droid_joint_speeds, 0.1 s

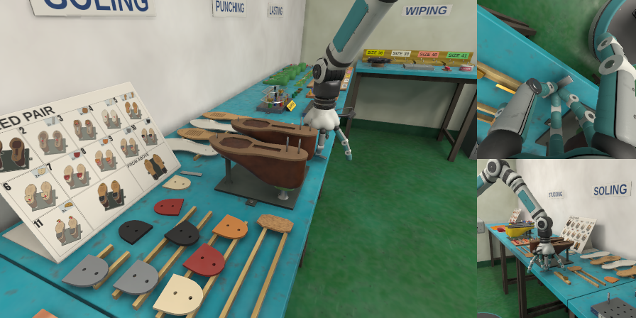R joints 51 51 91 0 38 -121, 426 -452 829, 0 0 -100, 35 94 0, 4, tips 0 -11 145, 93 -30 143, 7 7 146, -6 7 146, -97 -31 141. Torso joints 719. Base. Camera 356 332 1209, 36 -80 -48, -92 -40 -1

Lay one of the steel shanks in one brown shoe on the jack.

[-0.01, -0.04, 0.01, 0.00, 0.02, 0.01, 1.00, 0.000, 0.000, 0.000, 0.000, 0.000, 0.000, 0.000, 0.000, 0.000, 0.000, 0.000, 0.000, 0.000, 0.000, 0.000, 0.001, 0.000, 0.000, 0.00]
